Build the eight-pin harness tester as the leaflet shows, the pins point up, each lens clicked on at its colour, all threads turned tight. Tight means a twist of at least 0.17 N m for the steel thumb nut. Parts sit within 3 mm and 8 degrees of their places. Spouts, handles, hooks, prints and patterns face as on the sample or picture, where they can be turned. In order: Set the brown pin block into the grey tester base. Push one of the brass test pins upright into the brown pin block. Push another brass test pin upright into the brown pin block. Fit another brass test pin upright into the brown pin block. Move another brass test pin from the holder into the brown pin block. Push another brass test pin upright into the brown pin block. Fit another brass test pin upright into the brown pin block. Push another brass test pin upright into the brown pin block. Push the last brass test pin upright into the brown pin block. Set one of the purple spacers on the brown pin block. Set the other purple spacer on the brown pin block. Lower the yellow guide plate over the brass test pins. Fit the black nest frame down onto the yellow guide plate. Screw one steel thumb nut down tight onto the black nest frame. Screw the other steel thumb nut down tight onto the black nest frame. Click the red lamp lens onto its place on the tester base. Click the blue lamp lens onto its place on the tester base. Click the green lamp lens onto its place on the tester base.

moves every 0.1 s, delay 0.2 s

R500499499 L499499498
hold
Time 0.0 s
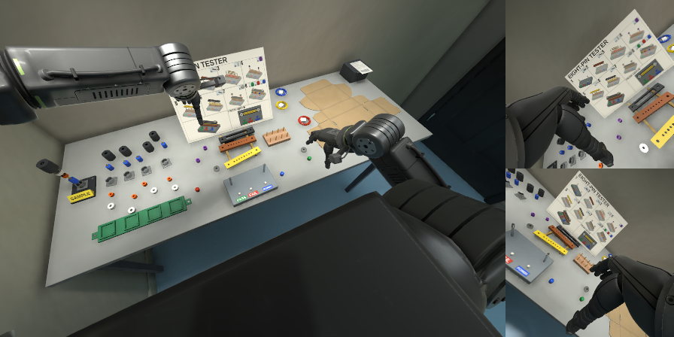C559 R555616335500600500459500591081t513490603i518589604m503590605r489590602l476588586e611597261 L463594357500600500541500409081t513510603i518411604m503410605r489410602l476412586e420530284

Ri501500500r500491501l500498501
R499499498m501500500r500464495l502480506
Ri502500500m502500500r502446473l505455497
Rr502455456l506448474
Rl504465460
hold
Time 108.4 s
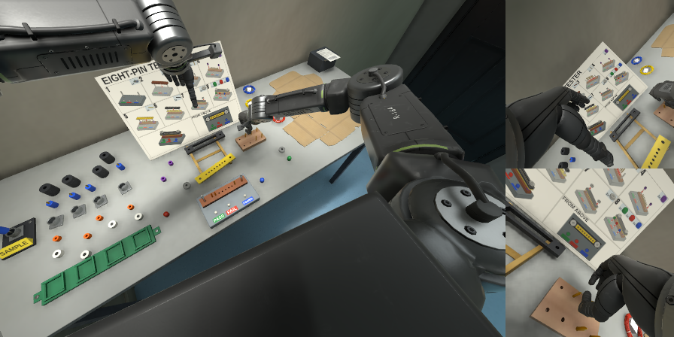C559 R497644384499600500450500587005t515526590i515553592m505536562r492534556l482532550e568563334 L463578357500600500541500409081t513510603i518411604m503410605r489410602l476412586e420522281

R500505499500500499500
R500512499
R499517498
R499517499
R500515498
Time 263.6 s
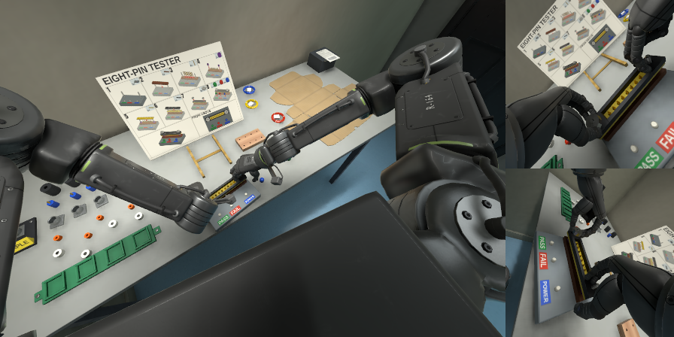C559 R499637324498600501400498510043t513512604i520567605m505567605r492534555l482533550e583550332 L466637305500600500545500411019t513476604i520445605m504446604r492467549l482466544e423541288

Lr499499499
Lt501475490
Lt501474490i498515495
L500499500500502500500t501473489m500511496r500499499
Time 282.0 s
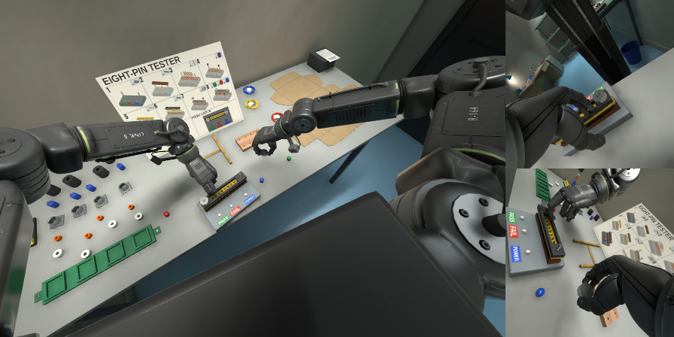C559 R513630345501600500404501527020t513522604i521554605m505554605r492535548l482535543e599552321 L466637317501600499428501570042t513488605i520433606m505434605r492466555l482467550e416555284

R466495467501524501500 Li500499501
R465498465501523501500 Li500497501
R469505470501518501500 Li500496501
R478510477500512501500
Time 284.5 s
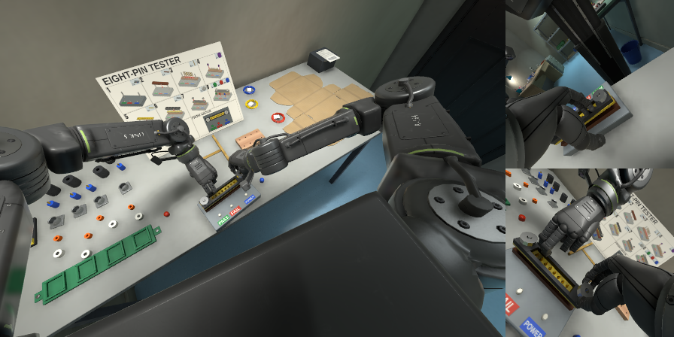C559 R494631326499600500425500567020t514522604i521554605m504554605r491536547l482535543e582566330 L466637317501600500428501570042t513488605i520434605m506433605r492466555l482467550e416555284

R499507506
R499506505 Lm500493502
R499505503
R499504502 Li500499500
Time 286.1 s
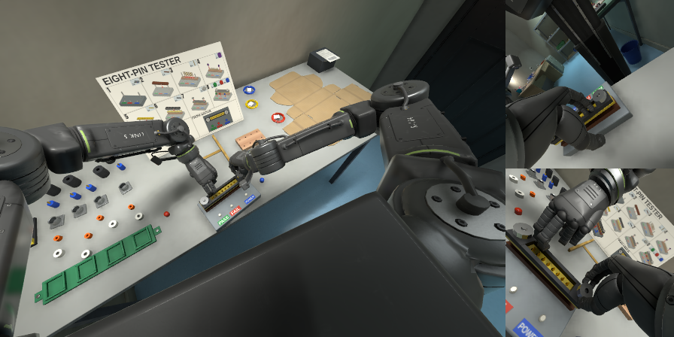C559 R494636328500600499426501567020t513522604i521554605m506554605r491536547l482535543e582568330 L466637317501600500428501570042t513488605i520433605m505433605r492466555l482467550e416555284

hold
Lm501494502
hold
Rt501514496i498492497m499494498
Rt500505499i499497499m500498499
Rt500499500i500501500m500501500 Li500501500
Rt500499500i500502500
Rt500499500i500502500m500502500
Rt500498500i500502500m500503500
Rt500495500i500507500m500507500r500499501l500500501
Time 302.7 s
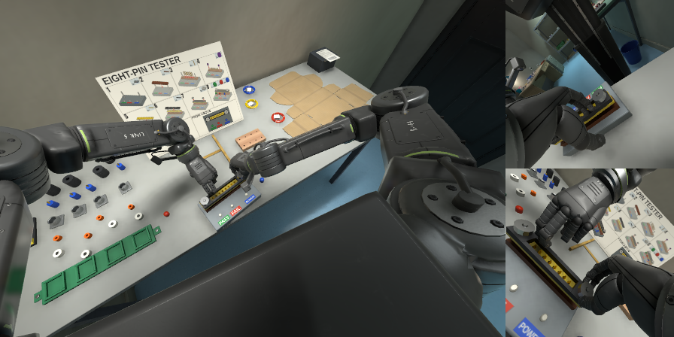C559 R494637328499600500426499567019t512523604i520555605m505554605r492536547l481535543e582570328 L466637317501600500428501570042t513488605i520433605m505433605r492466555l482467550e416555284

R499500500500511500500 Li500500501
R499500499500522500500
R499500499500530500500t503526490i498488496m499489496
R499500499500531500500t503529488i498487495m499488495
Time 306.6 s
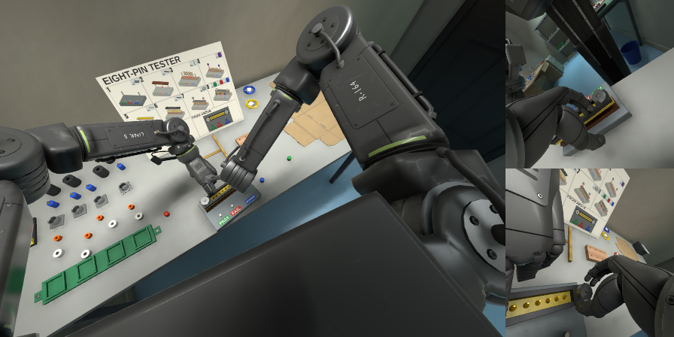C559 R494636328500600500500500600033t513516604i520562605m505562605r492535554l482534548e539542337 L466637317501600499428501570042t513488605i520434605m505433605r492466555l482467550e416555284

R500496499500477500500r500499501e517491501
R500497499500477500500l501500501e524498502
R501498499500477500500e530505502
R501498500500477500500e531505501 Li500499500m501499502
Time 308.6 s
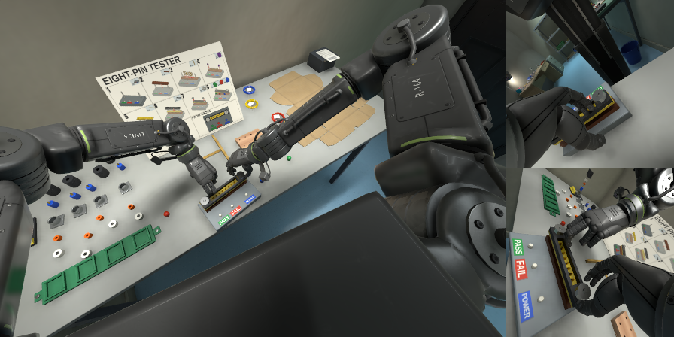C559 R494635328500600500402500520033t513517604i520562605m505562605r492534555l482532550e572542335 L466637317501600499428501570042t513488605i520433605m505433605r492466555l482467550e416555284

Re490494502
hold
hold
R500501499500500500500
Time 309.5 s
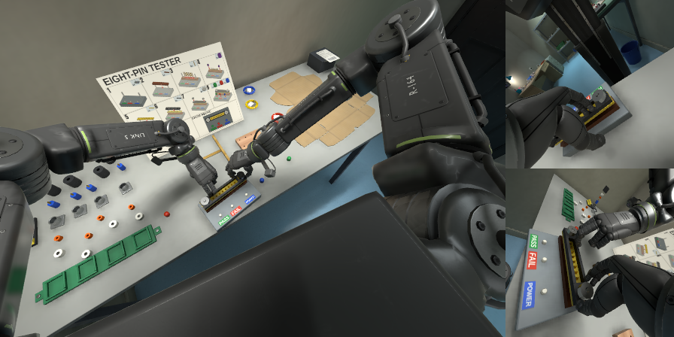C559 R494638328500600500400500503033t513517604i520562605m505562605r492534555l482532550e568540336 L466638317501600499428501570042t513488605i520434606m505433605r492466555l482467550e416555284

Lm500499501
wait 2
Rt500505500i500496500m500496500
hold
Rt500505500i500496500m500496500
Rt500504500i500496500m500496500
Rt500499500i500496500m500496500 Li499500500
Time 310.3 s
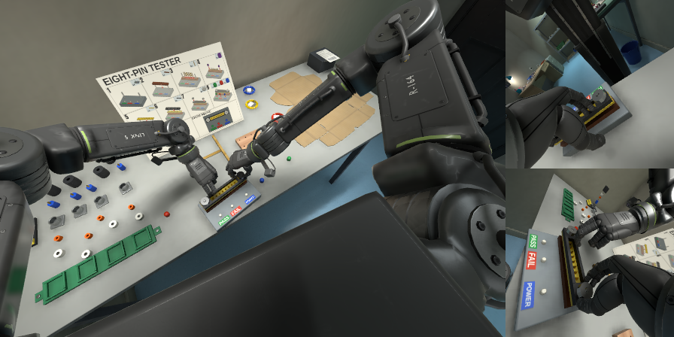C559 R494637328500600500400500503026t513520604i520559605m505559605r492534555l482532550e568540336 L466638317501600499428501570042t513488605i520433605m505433605r492466555l482467550e416555284

Ri500496500m500496500
Rt501514496i499495498m500496498r500500499l500500499
Rt503528490i499488496m500490495r500500497l500500498
Rt505537482i498483493m499485492l501500498
Rt504535483l501500498 Lm500500502
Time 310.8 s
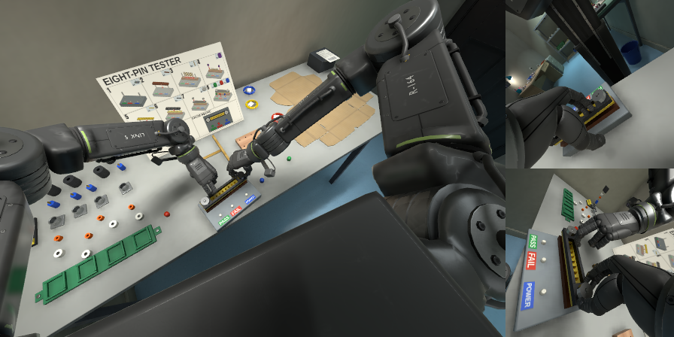C559 R494637328500600500400500503021t513521604i520556605m505555605r492534555l482532550e568540336 L466638317501600499428501570042t513488605i520433605m505433605r492466555l482467550e416555284

Rt504535484i497482494m500484493r500500498l501501498
Rr500500498
Ri497482493r500500498l500500498
Rt504533484i497483493m498485493r500500498l500500498
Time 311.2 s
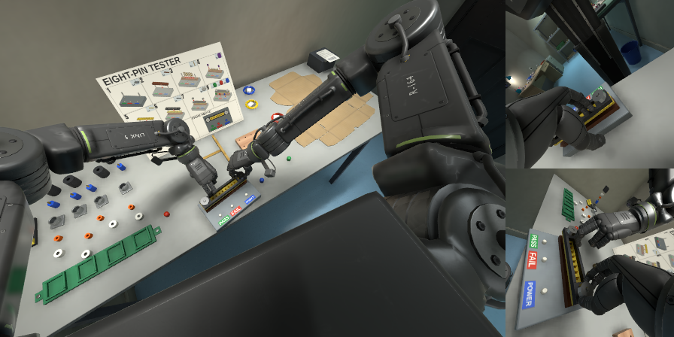C559 R494638328500600500400500503018t512524604i520555605m505554604r492534552l483533547e568540336 L466638317501600499428501570042t513488605i520434605m505434605r492466555l482467550e416555284

Rt504529488i498486495m498488495r500500498
Rt503525491i498488496m499490496r500500498l500500498
R499500499500507500500t503522493i498490497m500491497r500501498l500501498
R499500499500520500500t503521493i498490497e525529495
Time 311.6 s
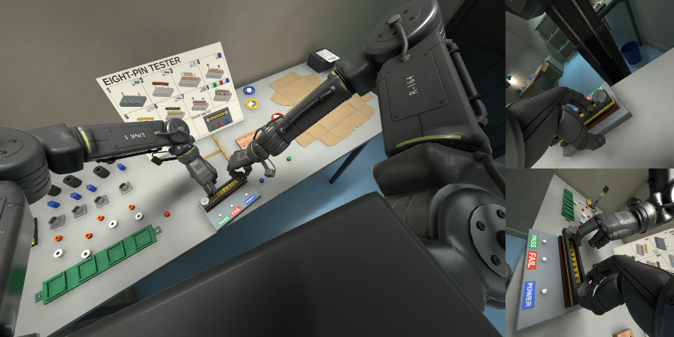C559 R494637328500600500400500503018t512523604i520555605m504554604r492534550l482533545e568540336 L466638317501600499428501570042t513488605i520434605m505434605r492466555l482467550e416555284

R499500499500533500500i498491497m500492497
R501500500500540500500t504524491i499491497r499501499l500501499
R501499500500535500500t506523492 Li500499500m500499501
R500499500500522501500t507526490i498489496m499489495
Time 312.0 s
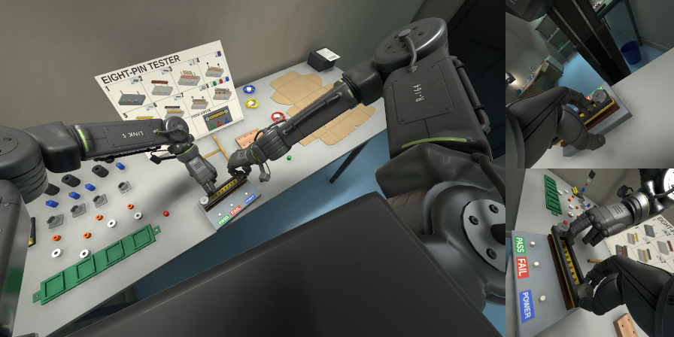C559 R494636328500600500404500527019t510522604i520554605m505554605r492535548l482534543e574545335 L466636317501600499428501570042t513488605i520434605m505434605r492466555l482467550e416554284

Ri498488496r500501499 Lm499499501
Rt508530487i497486495m499486493
Rt509533485i497484494m500485493
Li501500500
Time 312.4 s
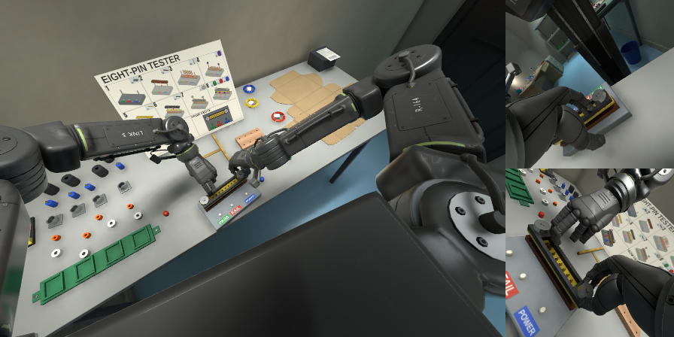C559 R494636328499600500413500550019t510523604i520555605m505555605r491536547l482535543e578554333 L466636317501600499428501570043t513488605i520433605m505433605r492466555l482467550e416554284

R500500500500505499500m499485493
R500500500500513499500t509532485
R499500499500520500500t509531487i498485495m499486494 Li501501500
R499499500500524500500
R500500500500521500500t509530487m500487494 Li500501500
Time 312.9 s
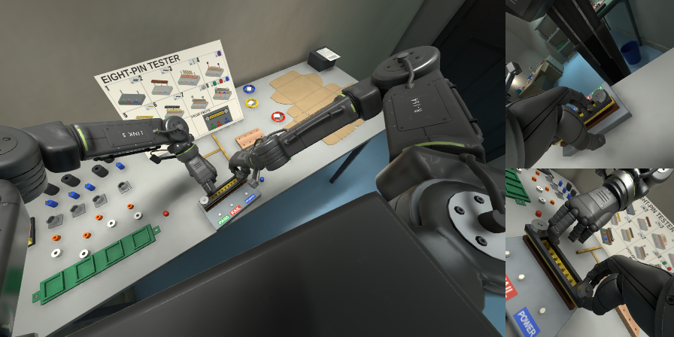C559 R494636328500600500416500555019t510523604i519555605m505554604r492536547l482535542e578555333 L466636317501600499428501570042t513488605i520433605m505433605r492466555l482467550e416554284

Rt509528488i499486495
R499500499501506500500t509527490i499487496m499488495
Rt508525490i499488496m499489495 Lm500500502
Rt509524491
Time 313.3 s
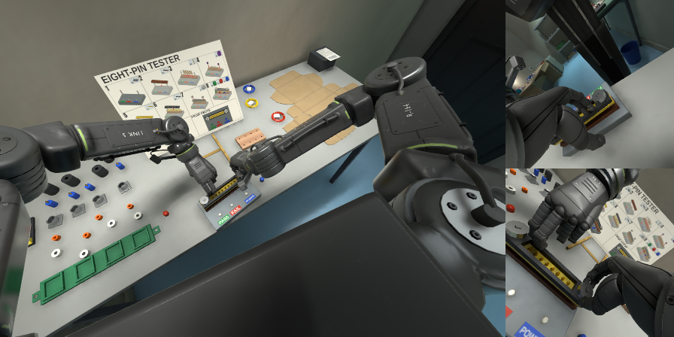C559 R494636328500600500431500573019t511523604i520555605m506554605r492536547l482535542e576559334 L466636317501600499428501570042t513488605i520433605m505433605r492466555l482467550e416554284

Rt509523492i498489497m499490496
R499499499500508500500e493501502
R499500499499521500500t509524491i497489496 Lm500499502
R499500499500526500500
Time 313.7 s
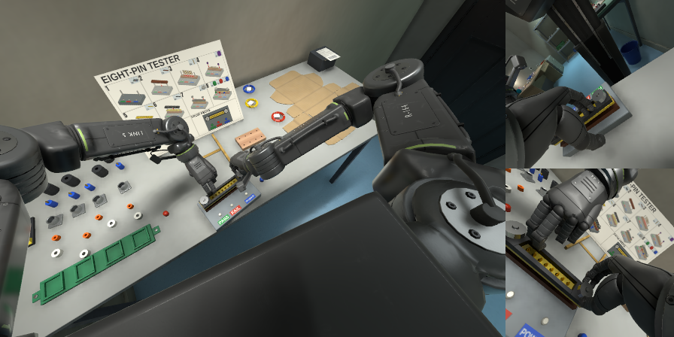C559 R494636328500600501432499574019t511523604i521555605m506555605r492536547l482535542e575560334 L466636317501600499428501570042t513488605i520433605m505433605r492466555l482467550e416554284

R499500499500519500500
Rt508526490i498487496m499489495
Rt509530487i498485495m499487494 Li499501501
Rt509531486m499486494 Lm499499502
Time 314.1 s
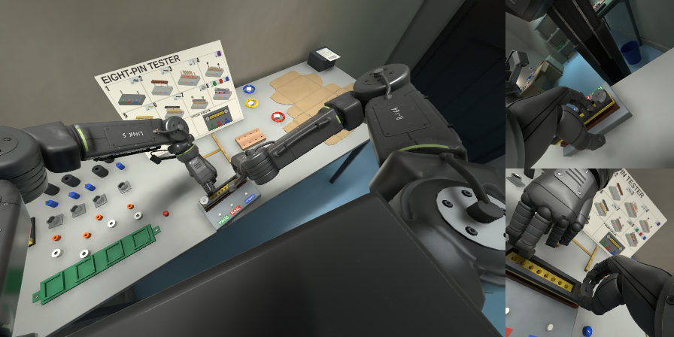C559 R494636328500600500451500587019t512523604i519555605m505555605r492536547l482535542e571563334 L466636317501600499428501570042t513488605i520433605m506433605r492466555l482467550e416554284

Rt510531486
R499499500500506500500
R499500499500516500500t510530487e481496506
R498500498499524500500e458477512
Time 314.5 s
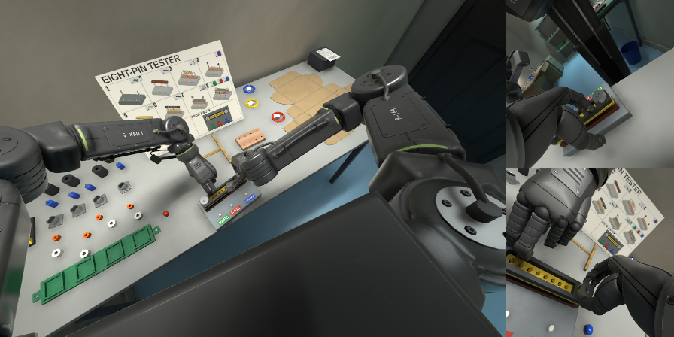C559 R494636328500600500452500588019t511523604i519555605m505554605r492536547l482535542e571563334 L466636317501600499428501570042t513488605i520434606m505433606r492466555l482467550e416554284

R498500499500526500500e442459514 Li500500499
R499499500500521499500t511528488i498486495m500487494e447458510 Lm500499501
R499499500501513499500
hold
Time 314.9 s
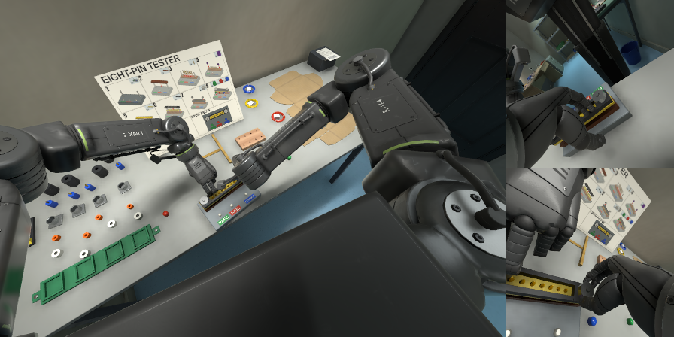C559 R494636328499600500475500597019t510524604i520555605m504555605r492536547l482535542e560558337 L466636317501600499429501570042t513488605i520434606m505433605r492466555l482467550e415554284

Rt512527489m500488495
Rt513527489
Li500499501
R499499500500504500500e489493500
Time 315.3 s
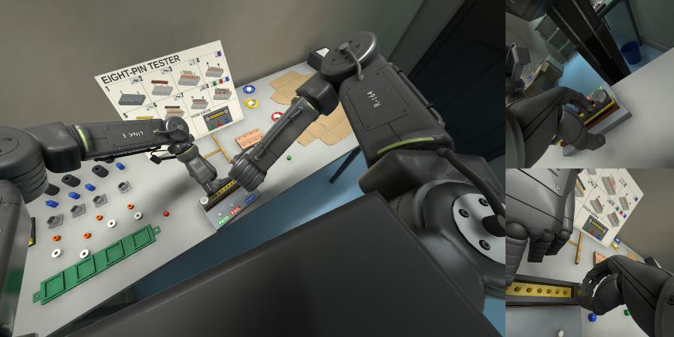C559 R494636328500600500482500598019t510524604i520555605m505555605r492536547l482535542e553552338 L466636317501600499428501570042t513488605i520434605m505433605r492466555l482467550e416554284

R499500500500511500500e477483500
R499499500500517500500e464477498
R499499500500522500500e460477496
R499499500500520500500e469484496 Li500498500
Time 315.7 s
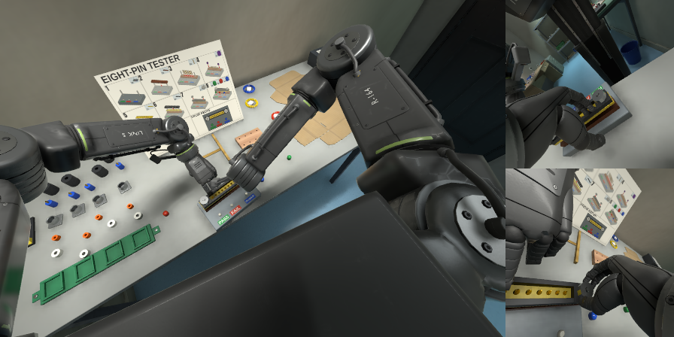C559 R494636328499600500489500599019t510524604i520555605m505555605r492536547l482535542e550549338 L466636317501600499428501570042t513488605i520434606m505433605r492466555l482467550e416554284

hold
hold
Rt514527489
hold
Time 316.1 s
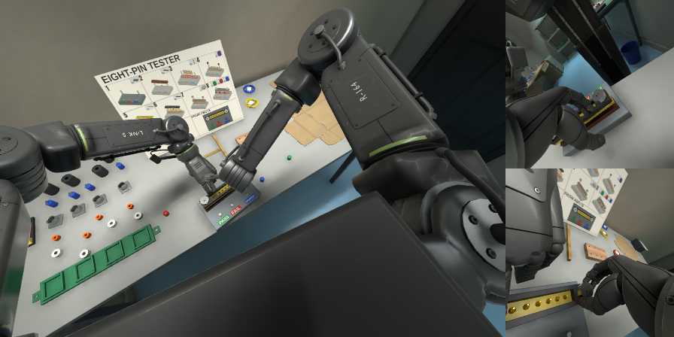C559 R495636328499600500508500600019t510524604i520555605m505555605r492536547l482535542e540543337 L466636317501600499428501570042t513488605i520434605m505433605r492466555l482467550e416554284

Li501498500
R499499500500506500500e491495498
R499499500500515500500e482492496
R498499500500519500500e478490495
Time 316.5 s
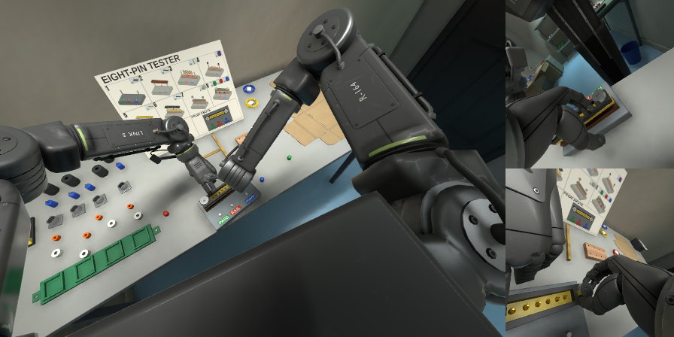C559 R495636328499600500508500600019t511523604i520555605m505555605r492536547l482535542e539543337 L466636317501600499428501570042t513488605i520434605m505433605r492466555l482467550e416554284

hold
Rt515527489
hold
Li500499500
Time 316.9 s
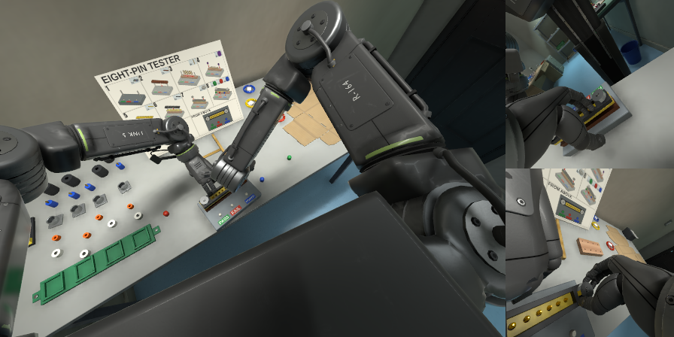C559 R495636328500600500524500597019t510523604i520555605m505555605r492536547l482535542e534541336 L466636317501600499428501570042t513488605i520433605m505433605r492466555l482467550e416554284

hold
Rt508514496i498493498m500494498
Rt499500500i500499500m500499500
Rt500499500i500501500m500501500 Li499499500
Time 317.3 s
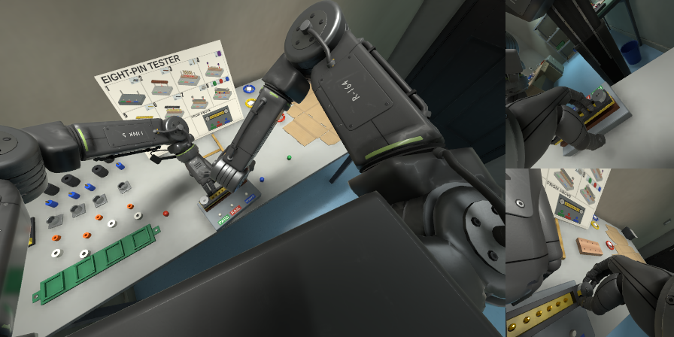C559 R494636328500600500524500597019t511523604i520555605m505555605r492536547l482535542e533541336 L466636317501600499428501570042t513488605i520433605m505433605r492466555l482467550e416554284

Rt501499500i500502500m500501500
Rt503498500i500503500m500502500 Lm500500502
Rt503498500i500503500m500502500
Rt503493500i500506500m500506499r500499503l500499502
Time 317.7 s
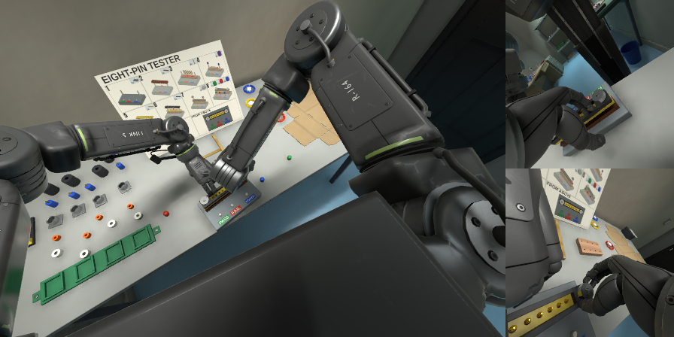C559 R494636328499600500525500597023t508521604i520557605m505557605r492536547l482535542e533540336 L466636317501600499428501570043t513488605i520433605m505433605r492466555l482467550e416554284

Rt502495500i500504500m500505500l500499504 Lm500500502
Rt502497500m500503500r500498506l500499503
Rr500500504l501499505
Rr500500502
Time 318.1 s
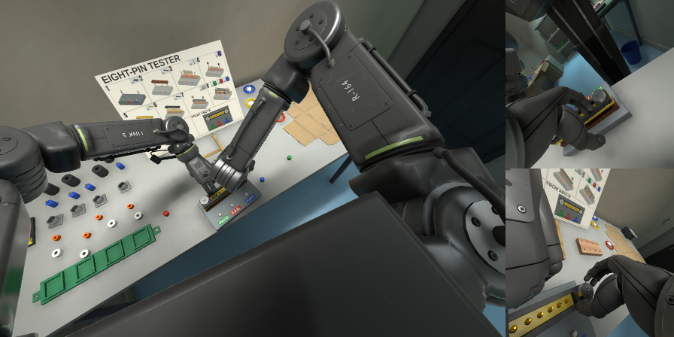C559 R494636328499600500525500597034t512516604i520562605m505562605r492535549l482534545e533540336 L466636317501600500428501570042t513488605i519433605m505433605r492466555l482467550e416554284

Rr500500502 Li501500501
hold
Rr500500502l500500501
Rl500500501 Li501500500
Rr500500501 Lm499500501
hold
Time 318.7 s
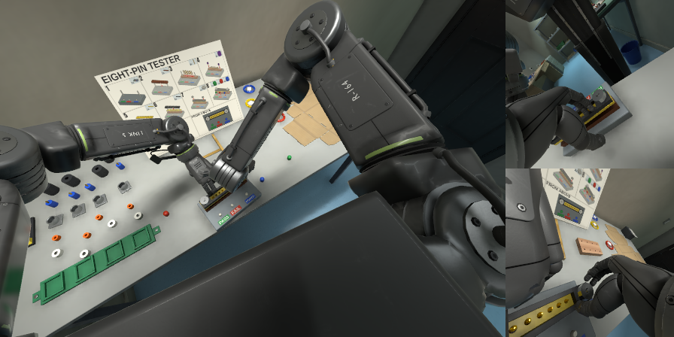C559 R494636328499600500525500597034t513516604i520562605m505562605r492534554l482533550e533540336 L466636317501600499428501570042t513488605i520433606m505433606r492466555l482467550e416554284

Rr500499501
R501500500 Li500501500
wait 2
Li500501499
Lm500500501
hold
R500500500500499500500
R500497500500492500500 L499500499i500499501
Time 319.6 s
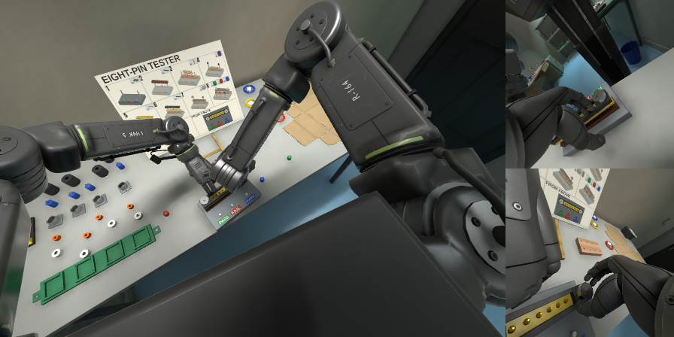C559 R495636328500600500525500597034t513516604i520562605m505562605r492534555l482533550e533540336 L466636317501600499428501570042t513488605i520434605m505433605r492466555l482467550e416554284

R500493500500485500500 L499494499
R500492499500479500500 L497485498
R500493499500476500500e509486499 L495475495
R501494498501475500500e509487499 L489468489m500500499
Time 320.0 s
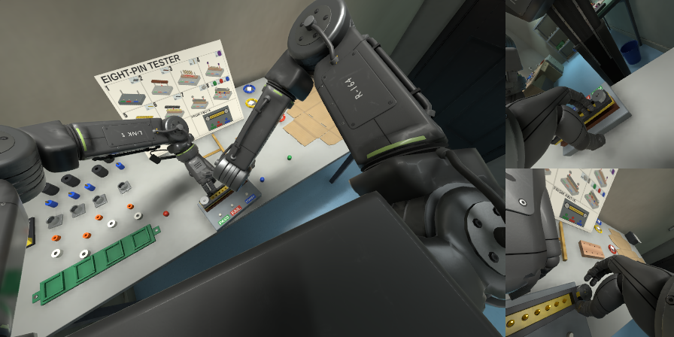C559 R495634328500600500515500599034t513516604i520562605m505562605r492534555l482533550e535539335 L466635316501600500428501570042t513488605i520433606m505433606r492466555l482467550e416554283

R501495498500475500500 L484466484
R501496498500476500500e521498502 L476468478
R500498500500476500500e531505505 L473470474
R500499499500476500500e539513506 L474476475
